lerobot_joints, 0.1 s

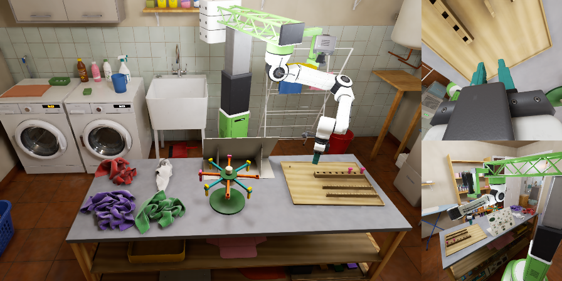R joints -64 80 110 111 -73 -75 -90, 698 46 169, 0 0 -100, 63 -77 0, 26. Torso joints 586. Base. Camera 1481 -978 1074, -74 37 -56, 44 90 0
{"j1.pos": -63.8, "j2.pos": 79.7, "j3.pos": 110.2, "j4.pos": 110.5, "j5.pos": -73.0, "j6.pos": -75.1, "j7.pos": -90.1, "grip.pos": 28, "t1.pos": 585.9, "forward.pos": 0.0, "left.pos": 0.0, "turn_left.pos": 0.0}

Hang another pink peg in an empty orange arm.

{"j1.pos": -69.5, "j2.pos": 79.6, "j3.pos": 110.8, "j4.pos": 104.1, "j5.pos": -74.5, "j6.pos": -72.8, "j7.pos": -86.1, "grip.pos": 28, "t1.pos": 586.3, "forward.pos": 0.0, "left.pos": 0.0, "turn_left.pos": 0.0}
